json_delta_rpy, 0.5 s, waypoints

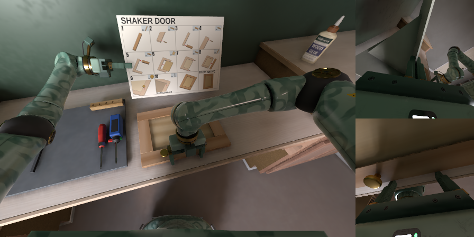R 365 -34 785, -19 -4 -98, 25 -97 -1, 100. L 675 196 972, 19 -97 -12, -84 -23 49, 3. Base. Head 0 53. Camera 181 0 1272, 60 0 -80, 0 -100 0

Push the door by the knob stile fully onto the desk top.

{"right": {"position": {"x": 68.5, "y": 18.6, "z": 0.9}, "rotation": {"roll": 1.2, "pitch": -5.2, "yaw": 0.0}}, "left": {"position": {"x": -0.1, "y": -0.2, "z": 1.9}, "rotation": {"roll": -0.4, "pitch": -0.6, "yaw": 0.0}, "grip": 0.00}, "base": {"forward": 0.2, "left": -0.1, "turn_left": 0.0}}
